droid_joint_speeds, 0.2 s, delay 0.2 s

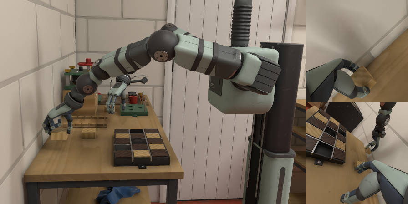R joints 133 50 34 114 23 -10 -78, 489 -194 90, 1 0 -100, 63 78 1, 70, tips 13 -2 105, 20 80 105, 5 81 106, -9 33 55. L joints 109 1 40 60 31 -7 -12, 686 35 70, 1 -17 -99, -100 -1 -1, 47, tips 13 -10 104, 20 -70 106, 6 -69 105, -9 -34 49. Torso joints 716. Base. Camera 489 1058 404, -12 -97 -22, -99 11 3

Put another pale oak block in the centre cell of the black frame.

[0.14, 0.36, -0.11, -0.29, 0.30, 0.06, 0.08, 0.13, 0.000, 0.000, 0.000, 0.000, 0.000, 0.000, 0.000, 0.000, 0.000, 0.000, 0.000, 0.000, 0.40, 0.22, 0.15, 1.25, 0.32, 0.58, 0.54, 0.59, 0.000, 0.000, 0.000, 0.000, 0.000, 0.000, 0.000, 0.000, 0.000, 0.000, 0.000, 0.000, -0.004, 0.000, 0.000, 0.00]
